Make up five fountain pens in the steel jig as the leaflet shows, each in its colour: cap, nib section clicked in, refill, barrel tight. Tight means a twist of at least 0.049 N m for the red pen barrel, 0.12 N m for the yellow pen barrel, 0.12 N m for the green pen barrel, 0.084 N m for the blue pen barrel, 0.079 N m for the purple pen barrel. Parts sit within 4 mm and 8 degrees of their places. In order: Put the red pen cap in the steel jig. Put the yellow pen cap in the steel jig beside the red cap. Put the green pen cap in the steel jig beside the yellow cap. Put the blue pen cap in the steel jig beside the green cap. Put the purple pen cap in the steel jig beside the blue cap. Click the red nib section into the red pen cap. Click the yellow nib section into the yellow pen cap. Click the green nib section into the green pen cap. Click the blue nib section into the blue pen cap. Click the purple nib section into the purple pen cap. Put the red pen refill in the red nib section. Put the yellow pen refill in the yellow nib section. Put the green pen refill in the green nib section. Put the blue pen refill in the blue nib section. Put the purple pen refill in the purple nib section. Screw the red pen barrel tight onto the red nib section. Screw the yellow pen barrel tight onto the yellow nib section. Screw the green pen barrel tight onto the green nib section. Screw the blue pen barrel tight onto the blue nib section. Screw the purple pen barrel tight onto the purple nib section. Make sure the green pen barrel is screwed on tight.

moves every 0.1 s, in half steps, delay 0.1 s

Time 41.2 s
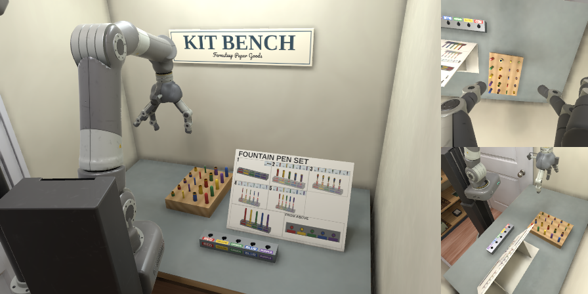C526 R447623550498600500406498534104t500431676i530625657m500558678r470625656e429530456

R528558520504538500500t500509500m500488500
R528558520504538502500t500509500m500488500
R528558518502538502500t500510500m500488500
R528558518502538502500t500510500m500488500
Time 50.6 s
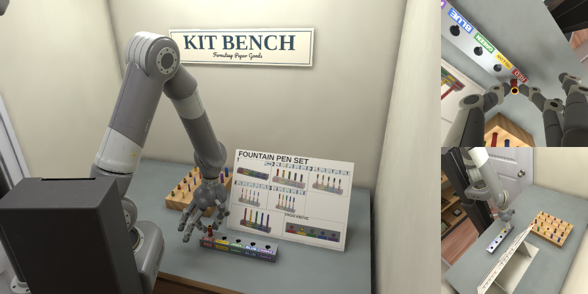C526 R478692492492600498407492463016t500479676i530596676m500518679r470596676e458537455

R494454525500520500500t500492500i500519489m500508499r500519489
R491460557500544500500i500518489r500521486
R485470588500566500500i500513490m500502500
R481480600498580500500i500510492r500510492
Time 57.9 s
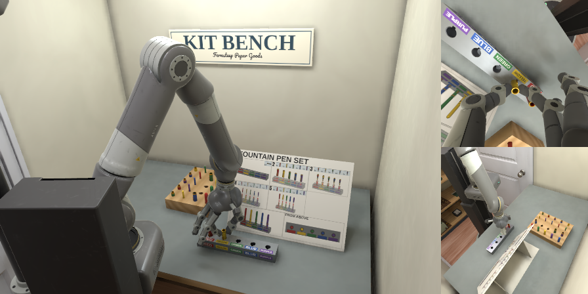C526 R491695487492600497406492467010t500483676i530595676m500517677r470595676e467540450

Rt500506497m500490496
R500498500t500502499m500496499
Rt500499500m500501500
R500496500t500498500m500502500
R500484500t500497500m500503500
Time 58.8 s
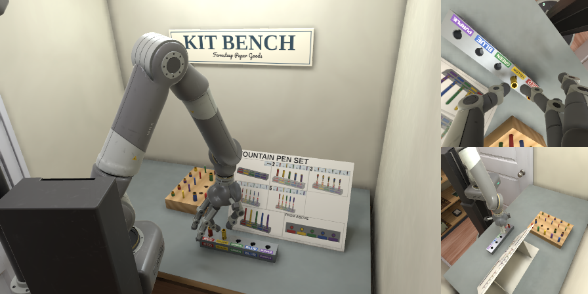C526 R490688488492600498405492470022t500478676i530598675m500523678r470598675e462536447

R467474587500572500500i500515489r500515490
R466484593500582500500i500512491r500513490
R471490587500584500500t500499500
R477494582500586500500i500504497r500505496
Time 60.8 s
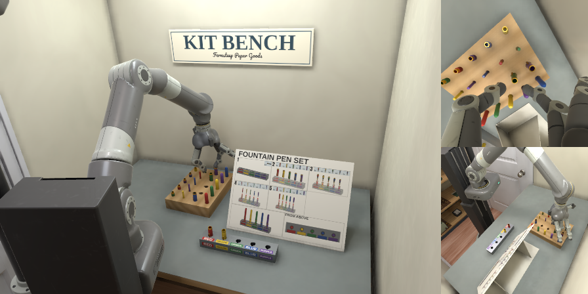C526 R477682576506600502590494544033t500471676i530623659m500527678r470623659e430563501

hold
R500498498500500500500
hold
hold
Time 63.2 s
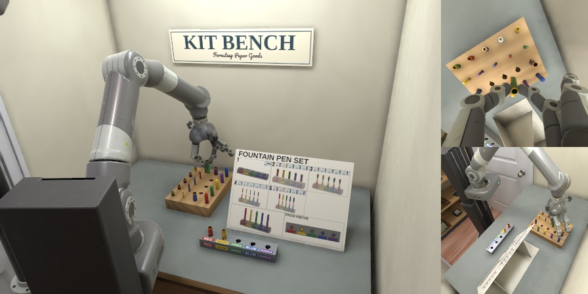C526 R474670570506600505580493560010t500482675i530603673m500515677r470604672e429551491

R469488370498438500500
R480502365498434500500
R494510362498428500500
R510512365496426500500
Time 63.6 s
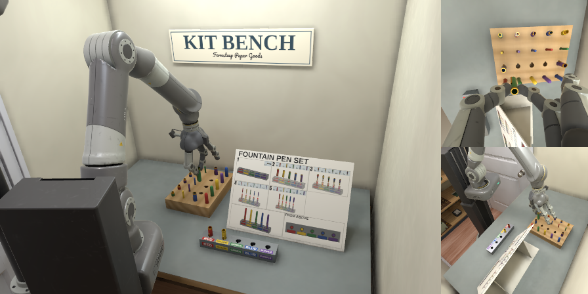C526 R467666542504600507544492590010t500482675i530604673m500515677r470599675e430535468

R527510375496430502500
R540510386498436502500
R555510393498442500500
R567508396498448500500
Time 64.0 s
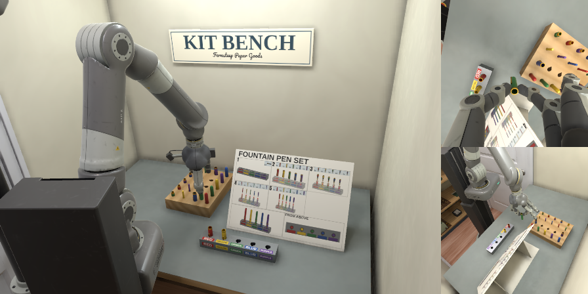C526 R472668514499600508491492599010t500482675i530604673m500515677r470599675e434529451

R580512403498454500500
R594520408498462500500
R591536420496476500500
R583552437498490498500
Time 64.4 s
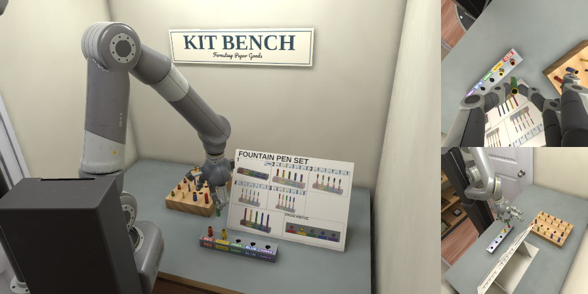C526 R489671492497600508457492590010t500482675i530604673m500515677r470599675e440528446

R559554459
R530546479
R509528493
R500512500
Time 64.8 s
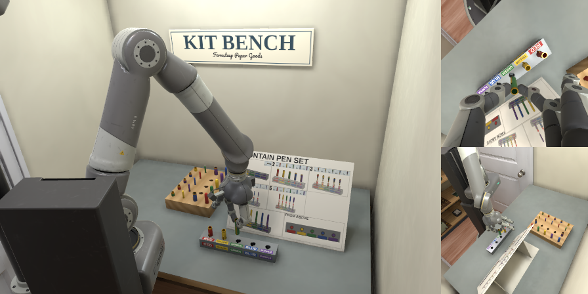C526 R502682482496600507453492588010t500482675i530604673m500515677r470598675e452533451

hold
hold
hold
R500510500498514498500
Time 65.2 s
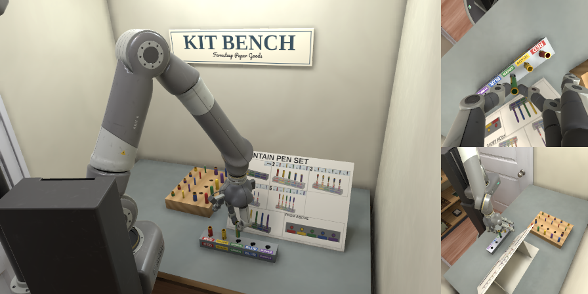C526 R502683482497600506453493588010t500482675i530604673m500515677r470598675e453534452

R500520500498528498500
R498518500498520498500e500508522
R498512498
hold
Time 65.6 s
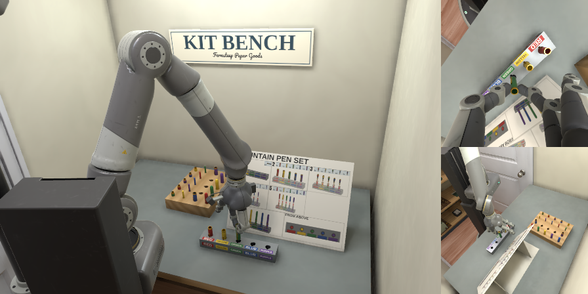C526 R502686482498600506464494593010t500482675i530604673m500515677r470598675e454535455

hold
hold
hold
R500502502
R500504502
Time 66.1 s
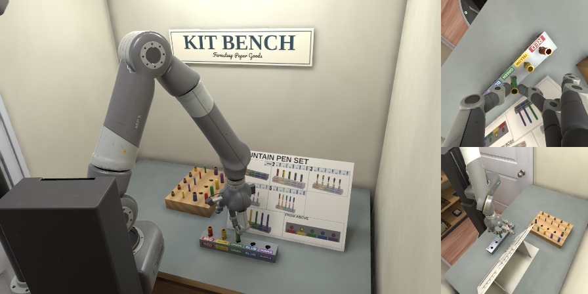C526 R502687482499600505465495594010t500482675i530604673m500515677r470598675e454535456

R500508500
R500510500
R500518500
R500524500
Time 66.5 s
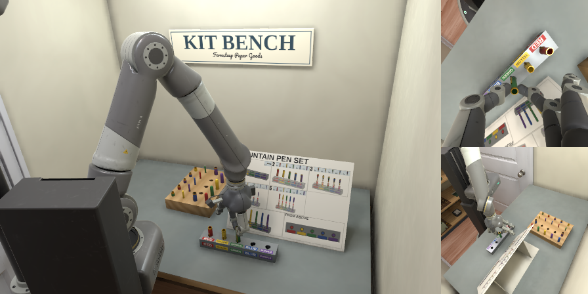C526 R502689483499600505465495594010t500482675i530604673m500515677r470598675e455536457

R500526500500502500500
R500526500
R500516500
hold
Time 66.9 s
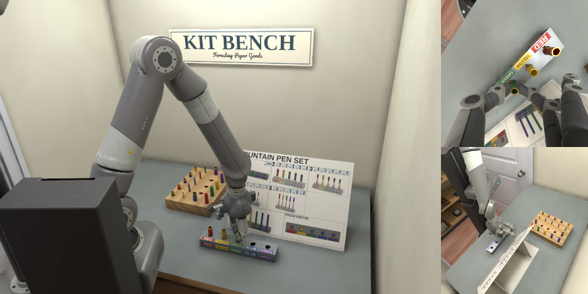C526 R502695483499600505466495594010t500482675i530604673m500515677r470598675e459539460

hold
hold
hold
Rt500505498i500502499m500493498
R500498500t500499500i500501500m500499500
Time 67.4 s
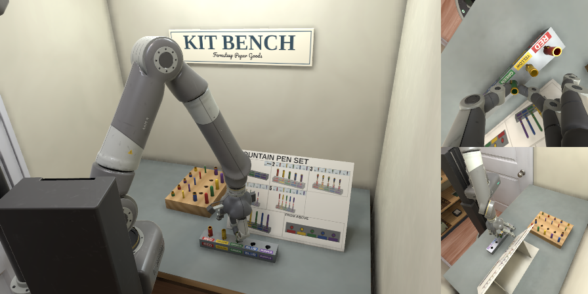C526 R502695483499600505466495594010t500482675i530604673m500515677r470598675e459539460

Rt500498500m500501500
R500496500t500497500m500502500
R500484500t500497500m500504500
R498470500t500492500i500506496m500508500r500507496
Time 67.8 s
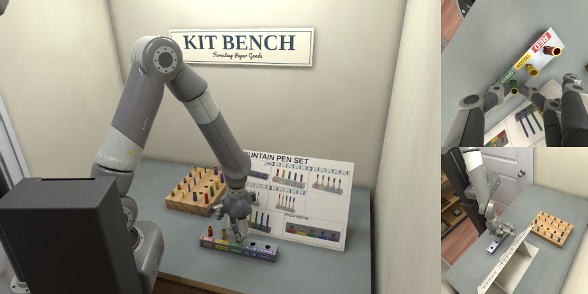C526 R502694483499600505466495594014t500480676i530604673m500517678r470598675e459539459

R490458505t500492500i500508495m500509500r500514491
R479454516i500514490r500515491
R453462540500504500500i500510493r500515490
R429474562500506502500i500507495r500512491
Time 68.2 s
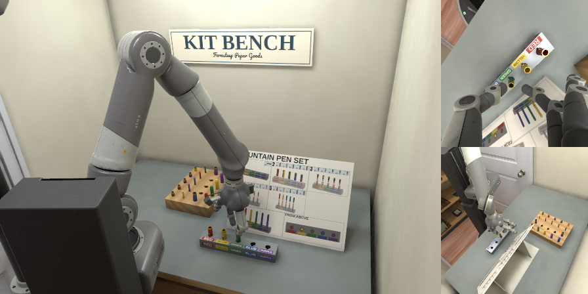C526 R500686484499600505466495594030t500472676i530611668m500526678r470611668e452534456

R417484581500508502500i500506495r500506495
R414492592500510500500i500506495r500505496
R418494601500510500500r500504496
R425494607502510502500i500505496
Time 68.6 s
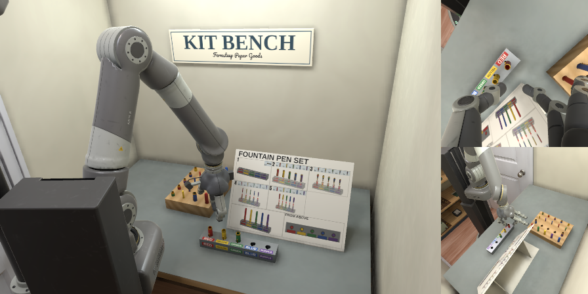C526 R483682501499600506472494596032t500471676i530619662m500527678r470621660e441532458

R433496610502510502500i500503497
R439498612502508502500
R451498609502506502500i500503497r500501499
R464500595502506502500i500504496
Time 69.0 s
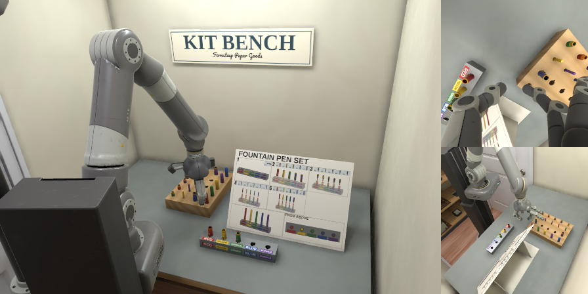C526 R468681525499600506479494598032t500471676i530622660m500527678r470624657e434536468

R478504566
R489508539502502500500e490516525
R497506516i500503497e493508513
hold
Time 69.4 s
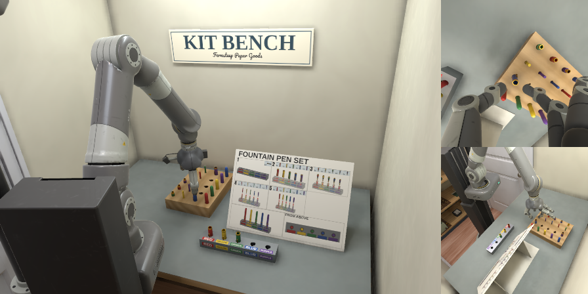C526 R462682541499600506482494598032t500471676i530622660m500527678r470624657e431540477

hold
Ri500503497
R500502500t500504500i500504496m500496500
R500514500t500505500m500495500
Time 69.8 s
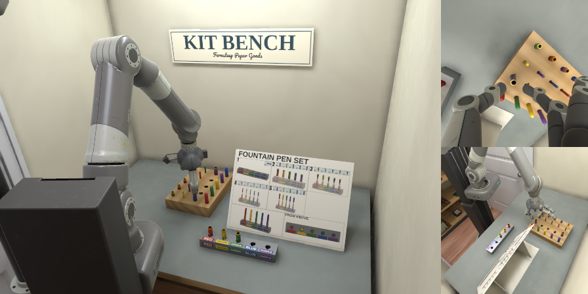C526 R462682541499600507483493598032t500471676i530620661m500527678r470624657e430541477

R500526500m500495500
R500534500t500505500m500495500
R500534500t500505500m500495500
R500526498m500495500
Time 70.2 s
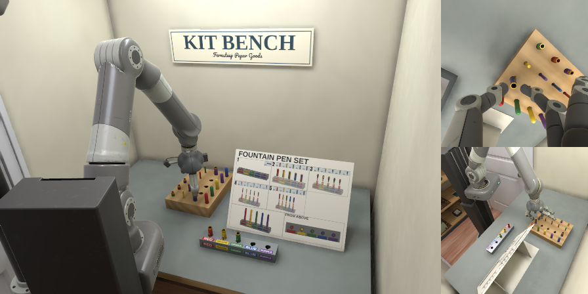C526 R462687541499600507482493598022t500476676i530620661m500521678r470624657e432543481

R500514500t500505500m500495500
R500506500t500504500m500495500
Rt500499500m500499500
Rt500502499i500504497m500494498r500498502
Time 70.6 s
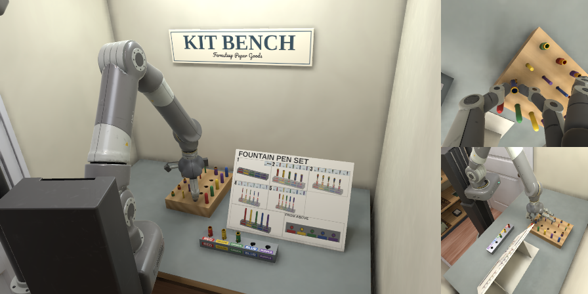C526 R462691541499600507483493598012t500481676i530620661m500517679r470624657e433545483

Rt500506497i500499500m500489495r500494505
Rt500509497i500495504m500486494r500493506
R500498500t500509497i500492506r500492506
R500486500t500509497i500492506r500492506
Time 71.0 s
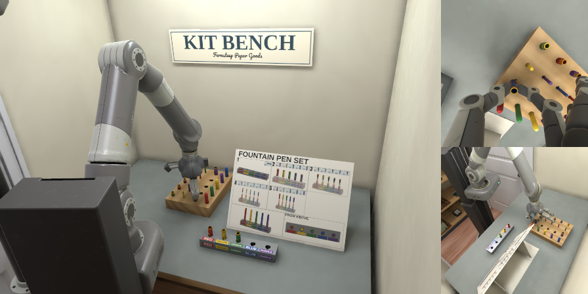C526 R462691541499600507482493598010t500481675i530619662m500515677r470620661e433545483

R500472500i500492506m500487495r500492506
R500452496500496500500i500492505r500492505
R505438490500490500500i500492505r500492505
R519434462500476500500i500493504r500492505
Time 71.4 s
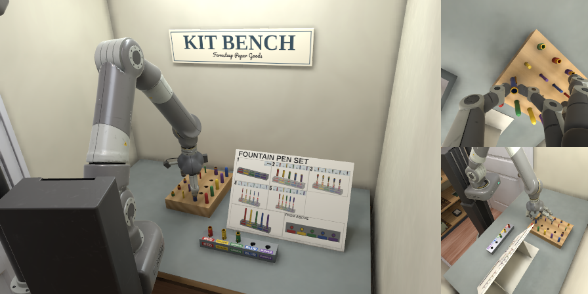C526 R462685541499600507481493598010t500481675i530609669m500515677r470610668e431541479

R532438433498464500500i500493504r500492505
R547454412498452502500i500494503r500492504
R558472399498442502500
R565484396498438500500i500497501r500495502
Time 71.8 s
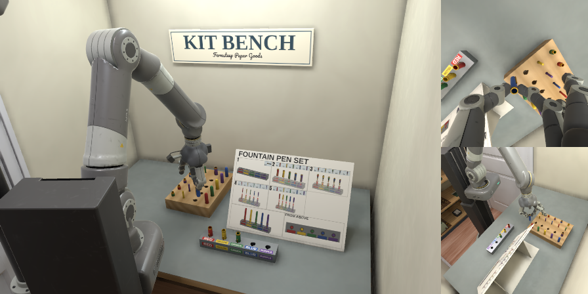C526 R467673531498600507461493592010t500481675i530601673m500515677r470602673e434533463

R570488400500436500500i500496501r500497502
R572490407498434500500
R575492411498434500500
R579494415498434500500
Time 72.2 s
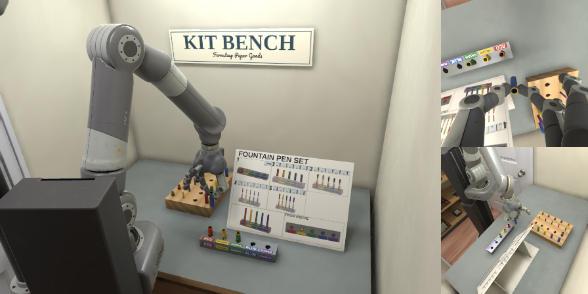C526 R483669506494600505419492558010t500481675i530595676m500515677r470596676e440530451

R585494416498436498500
R590504422498438498500
R592522426498442500500
R573536443498454500500
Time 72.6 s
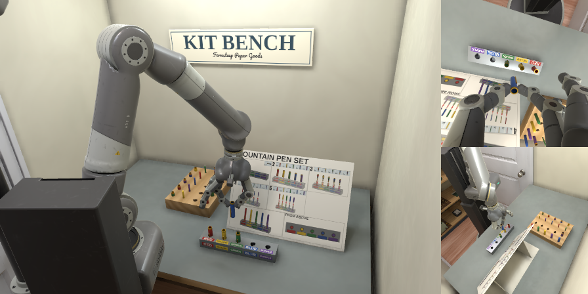C526 R501668488493600501401493512010t500481675i530595676m500515677r470595677e447530447

R543540468500470498500e554518493
R523540484500480498500e552516479
R517540488500482498500e550518480
R512538495500486498500e541516486
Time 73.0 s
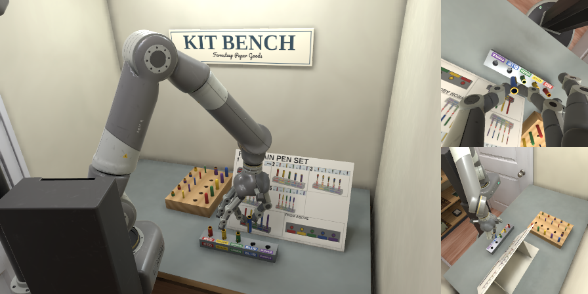C526 R513676479492600499401492486010t500481675i530595676m500515677r470595677e460535446

R506532499500490498500e530512493
R500518500
hold
hold
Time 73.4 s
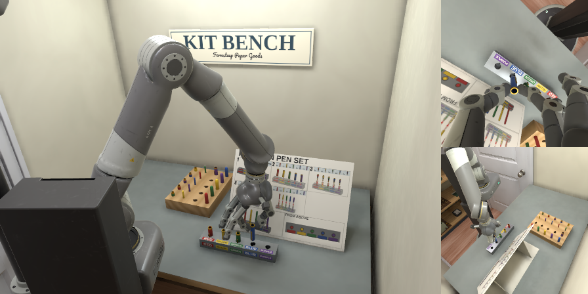C526 R514683478493600498403493478010t500481675i530595676m500515677r470595677e467538445

R500510500502486500500e515504487
R500520500502476500500e528510476
R502518498500484500500e524510480
R500510500e513506489
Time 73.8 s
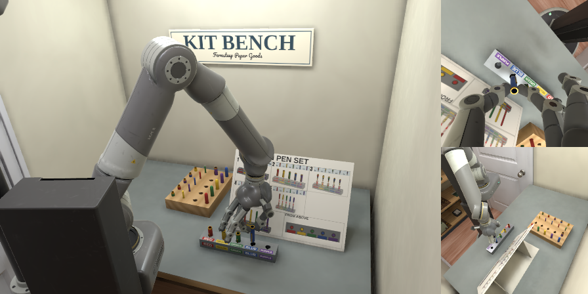C526 R514685478493600498405493471010t500481675i530595676m500515677r470595677e470539442

R498504502
hold
hold
R500502500
R500504500e507502491
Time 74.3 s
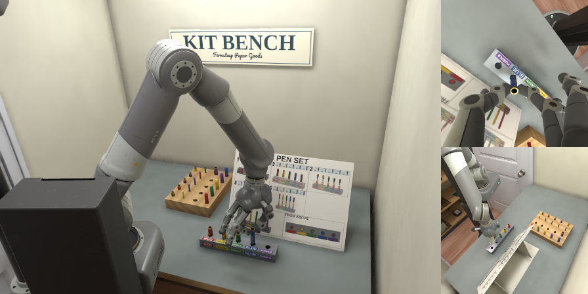C526 R515687478493600498406493467010t500481675i530595676m500515677r470595677e472540441

R500508498e511504489
R500510498e511506493
R500518500e516508497
R500524500e522512496
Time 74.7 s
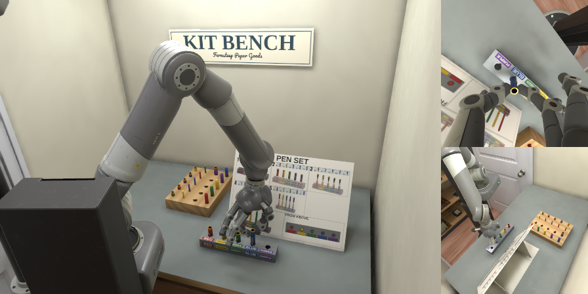C526 R515688478493600498406493467010t500481675i530595676m500515677r470595677e474541439

R500528500e524516494
R500526500e523516492
R500514500e515508493
R500504500
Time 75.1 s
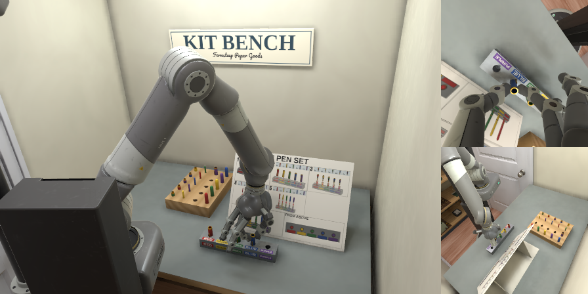C526 R515694478493600498406493467010t500481675i530595676m500515677r470595677e479544438

hold
hold
Rt500504499m500494498
R500498500t500499500m500499500e501500492
Rt500498500m500501500e503500486
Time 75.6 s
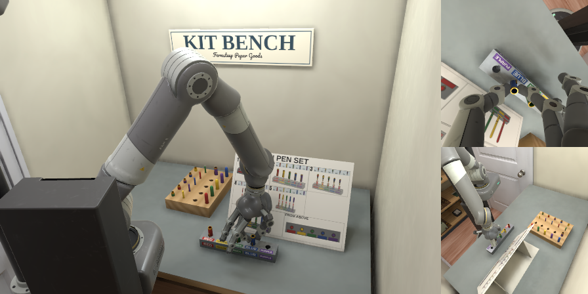C526 R515695478493600498406493467010t500481675i530595676m500515677r470595677e480545438

R500496498t500497500m500502500
R500484500t500497500m500504500
R498468502500502500500t500492500i500508496m500509500r500508496
R489458509500508500500i500516492m500509500r500517491
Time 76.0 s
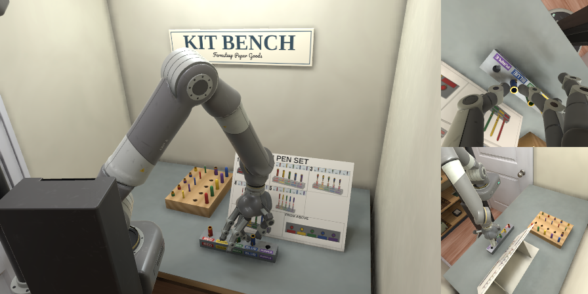C526 R515693478493600498406493467016t500478676i530595676m500518678r470595677e479544436

R473456518500518500500i500522487r500517490
R447464543500534500500i500519488r500513491
R423474565500550500500i500513490r500506495
R415484580500562500500t500499500i500507494m500501500r500508494
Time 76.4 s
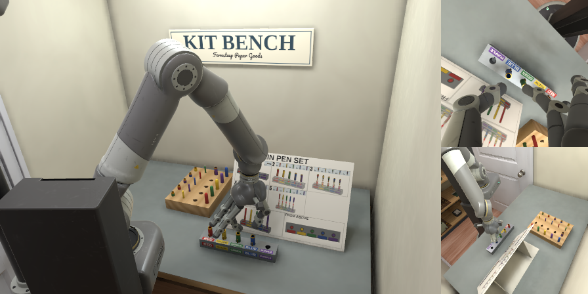C526 R508684483494600499402494481031t500472676i530617663m500526678r470611668e471539437

R419490583500570500500r500507495
R427494583500574502500i500502498r500513489
R437496584500576502500r500508493
R445496585500576500500r500506495
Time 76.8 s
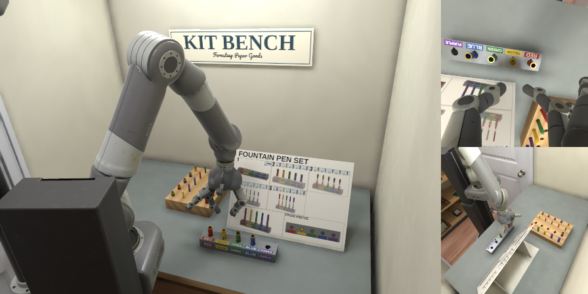C526 R491681501494600502406494533033t500471676i530624658m500527678r470619662e461536447

R453496584502578500500
R457494586502580502500
R465494587502582502500
R472494591502584500500
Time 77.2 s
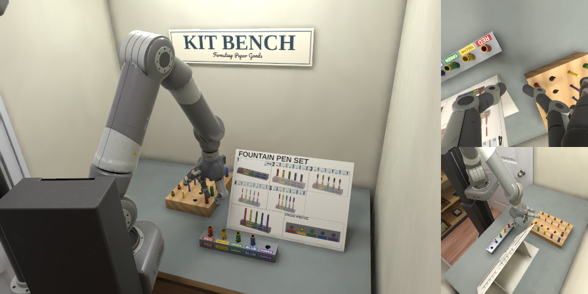C526 R480680520496600505441494581033t500471676i530624657m500527678r470624658e455536458

R476496594500584500500
R483496600500586500500
R491494607502590500500
R500494618502592498500
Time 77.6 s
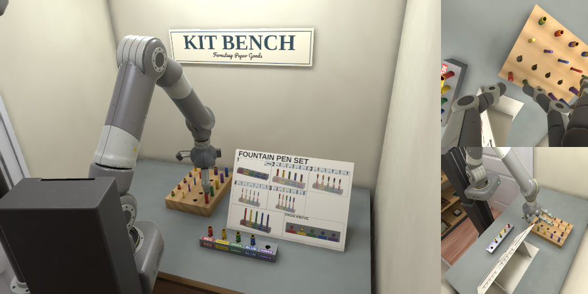C526 R475679538499600506495494600033t500471676i530624657m500527678r470624658e448541472

R509494626502592498500
R519496629502586500500e483566584
R527500626502576500500e493576583
R534508612502562498500e499582576
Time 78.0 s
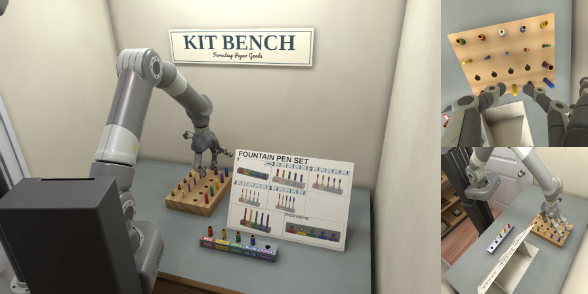C526 R476678568504600504567494574033t500471676i530624657m500527678r470624658e442553490

R530514590502546498500
R521520556502528498500
R514518527504516500500
R507510507504506500500
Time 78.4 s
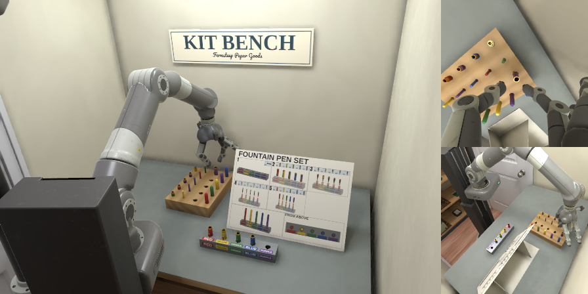C526 R482681588506600502589494545033t500471676i530624657m500527678r470624658e442570504

hold
hold
R500514500t500505500m500495500
R500528500
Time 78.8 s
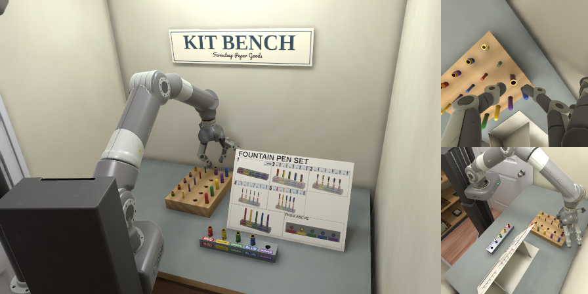C526 R483682589506600503590493542033t500471676i530624657m500527678r470624658e442571505

R500536500m500495500
R500534500t500505500m500495500
R500524500t500505500m500495500
R500516500m500495500
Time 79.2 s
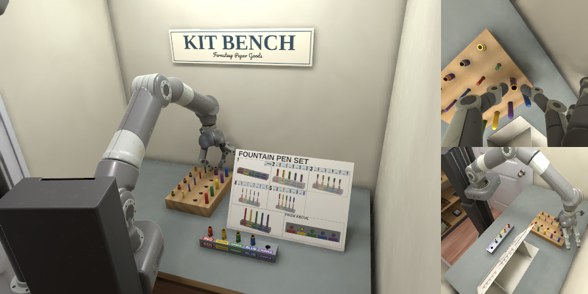C526 R483689589506600503590493542022t500476676i530624657m500521678r470624658e443574507

Rt500505500m500495500
Rt500504500m500495500
Rt500501500m500498500
Rt500502499i500499501m500494498r500500499
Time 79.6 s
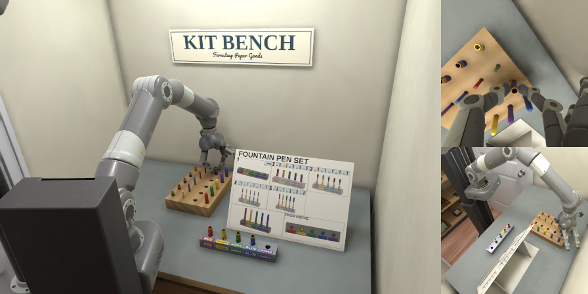C526 R483691589506600503590493542012t500481676i530624657m500516679r470624658e443575507

R500500500t500506497i500494505m500489495r500497503
R500498500t500509496i500493506m500485493r500493506
R500486500i500492506r500492506
R500468500t500509497i500492506r500491507
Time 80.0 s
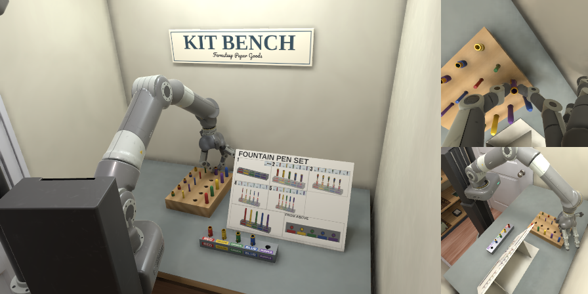C526 R483691589506600503590493542010t500481675i530620661m500515678r470620662e443575507

R500448496500496500500i500492506m500487495r500493505
R497434488498490500500i500492505r500493504
R487428463500480500500i500492505r500496502
R476432432500472500500i500492505r500495503
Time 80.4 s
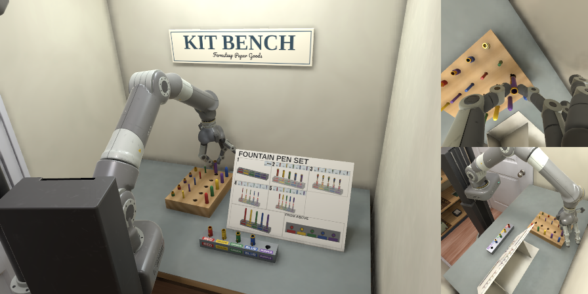C526 R482680588506600503589493546010t500481675i530610668m500514678r470609669e442569504

R467448402498468500500i500492505r500493504
R464470385498464500500i500492504r500493504
R463488377498458500500i500493503
R467496370498454500500i500495502r500496502
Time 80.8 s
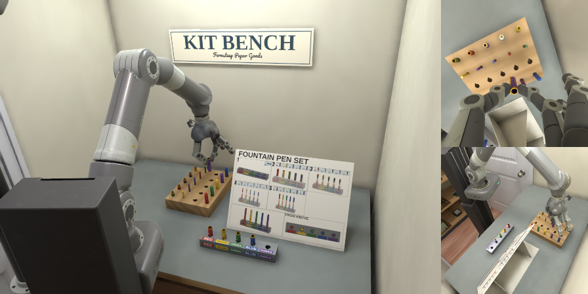C526 R477670572506600505578492563010t500481675i530602673m500515678r470603673e439549487

R473502370498452500500
R479504371496450502500
R487502369496446502500
R497502368498444500500i500499501r500498500
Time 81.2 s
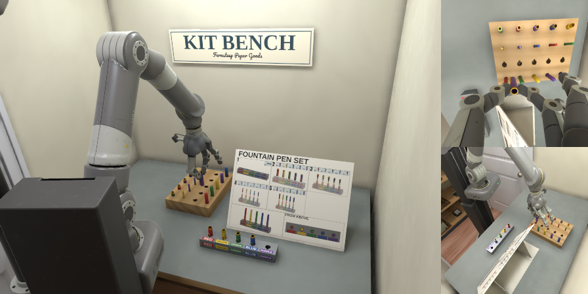C526 R470669540504600507546492588010t500481675i530596676m500515678r470598675e438535467

R513502368498442500500
R527502373496442500500r500498501
R544504384496444502500
R557504395498448502500
